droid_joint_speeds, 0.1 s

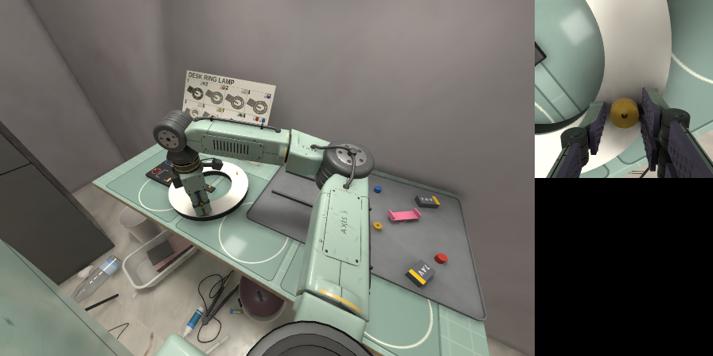R joints -3 96 -81 108 99 -97 -34, 480 399 49, 0 0 -100, -56 -83 0, 31. Torso joints 585. Base. Head 28 43. Camera 229 39 520, 64 35 -68, 47 -88 0

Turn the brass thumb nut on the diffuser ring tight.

[-0.01, -0.09, 0.06, 0.00, -0.06, -0.09, -2.24, 0.74, 0.001, 0.000, 0.000, 0.00, 0.00, 0.00]
